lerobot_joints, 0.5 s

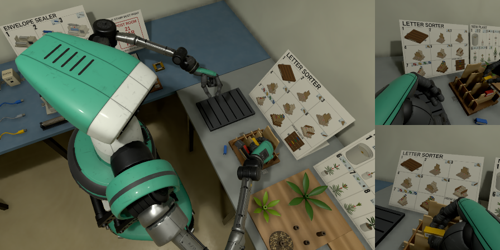R joints 39 68 -51 119 33 -28 78, 527 -156 137, 24 57 -78, 97 -7 25, 8, tips 16 34 124, 23 58 126, 7 57 125, -10 42 56, -22 41 51. L joints 79 74 -84 121 90 -27 47, 472 115 193, -11 -70 -70, -99 16 0, 19, tips 15 -30 124, 24 -64 125, 6 -64 126, -10 -41 66, -21 -39 59. Torso joints 243. Base. Camera 86 -406 1058, 21 44 -87, 89 -46 -2
{"right_j1.pos": 38.6, "right_j2.pos": 67.8, "right_j3.pos": -50.8, "right_j4.pos": 118.7, "right_j5.pos": 32.8, "right_j6.pos": -27.9, "right_j7.pos": 77.8, "right_grip.pos": 9, "right_thumb_x.pos": 15.8, "right_thumb_y.pos": 33.9, "right_thumb_z.pos": 124.2, "right_index_x.pos": 23.4, "right_index_y.pos": 57.8, "right_index_z.pos": 125.8, "right_middle_x.pos": 6.8, "right_middle_y.pos": 57.0, "right_middle_z.pos": 125.0, "right_ring_x.pos": -9.7, "right_ring_y.pos": 42.1, "right_ring_z.pos": 56.5, "right_little_x.pos": -22.0, "right_little_y.pos": 41.4, "right_little_z.pos": 51.4, "left_j1.pos": 78.7, "left_j2.pos": 74.5, "left_j3.pos": -84.4, "left_j4.pos": 120.7, "left_j5.pos": 89.8, "left_j6.pos": -26.6, "left_j7.pos": 46.6, "left_grip.pos": 20, "left_thumb_x.pos": 14.8, "left_thumb_y.pos": -29.7, "left_thumb_z.pos": 124.3, "left_index_x.pos": 23.5, "left_index_y.pos": -63.7, "left_index_z.pos": 125.5, "left_middle_x.pos": 6.2, "left_middle_y.pos": -63.7, "left_middle_z.pos": 125.7, "left_ring_x.pos": -10.1, "left_ring_y.pos": -40.8, "left_ring_z.pos": 66.2, "left_little_x.pos": -21.1, "left_little_y.pos": -39.4, "left_little_z.pos": 59.3, "t1.pos": 243.4, "forward.pos": 0.0, "left.pos": 0.0, "turn_left.pos": 0.0}

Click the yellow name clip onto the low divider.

{"right_j1.pos": 38.3, "right_j2.pos": 67.4, "right_j3.pos": -50.6, "right_j4.pos": 118.2, "right_j5.pos": 32.5, "right_j6.pos": -27.7, "right_j7.pos": 78.2, "right_grip.pos": 0, "right_thumb_x.pos": 17.9, "right_thumb_y.pos": 42.9, "right_thumb_z.pos": 121.7, "right_index_x.pos": 22.6, "right_index_y.pos": 53.5, "right_index_z.pos": 124.5, "right_middle_x.pos": 6.1, "right_middle_y.pos": 52.5, "right_middle_z.pos": 123.1, "right_ring_x.pos": -9.8, "right_ring_y.pos": 42.6, "right_ring_z.pos": 56.0, "right_little_x.pos": -21.4, "right_little_y.pos": 40.7, "right_little_z.pos": 52.1, "left_j1.pos": 78.7, "left_j2.pos": 74.5, "left_j3.pos": -84.4, "left_j4.pos": 120.7, "left_j5.pos": 89.8, "left_j6.pos": -26.6, "left_j7.pos": 46.5, "left_grip.pos": 20, "left_thumb_x.pos": 15.0, "left_thumb_y.pos": -29.7, "left_thumb_z.pos": 124.3, "left_index_x.pos": 23.5, "left_index_y.pos": -63.4, "left_index_z.pos": 125.5, "left_middle_x.pos": 6.2, "left_middle_y.pos": -63.7, "left_middle_z.pos": 125.7, "left_ring_x.pos": -10.2, "left_ring_y.pos": -40.8, "left_ring_z.pos": 66.3, "left_little_x.pos": -20.7, "left_little_y.pos": -39.4, "left_little_z.pos": 59.3, "t1.pos": 243.5, "forward.pos": 0.0, "left.pos": 0.0, "turn_left.pos": 0.0}
